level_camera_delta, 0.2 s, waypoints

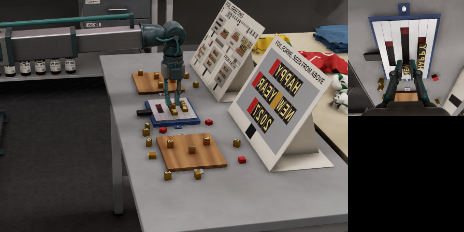R 7 754 1765, 0 100 0, 98 0 20, 17. Base. Camera 808, 1 42 91, 100 -2 0

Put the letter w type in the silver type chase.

R501503496500500500490 B500500500
